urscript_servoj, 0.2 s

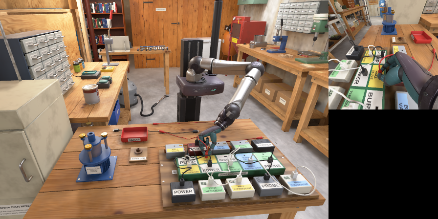R joints -51 88 -68 97 -135 -25 -70, 605 -117 78, 60 -21 -78, -31 -95 2, 1, tips 18 34 124, 17 56 125, 7 45 63, -10 43 56, -22 42 51. Torso joints 774. Base. Camera 1284 -422 670, -88 14 -45, 16 99 -1
servoj([-0.8827, 1.5434, -1.1865, 1.6929, -2.3508, -0.4319, -1.2229])
rq_move(252)
set_thumb([0.018, 0.034, 0.124])
set_index([0.017, 0.056, 0.125])
set_middle([0.007, 0.045, 0.063])
set_ring([-0.010, 0.043, 0.056])
set_little([-0.022, 0.042, 0.051])
set_torso([0.774])
set_base([0.000, 0.000, 0.0000])

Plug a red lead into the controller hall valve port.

servoj([-0.8864, 1.6328, -1.2829, 1.5784, -2.3770, -0.6897, -1.0325])
rq_move(255)
set_thumb([0.018, 0.063, 0.111])
set_index([0.021, 0.028, 0.111])
set_base([0.000, 0.000, 0.0001])
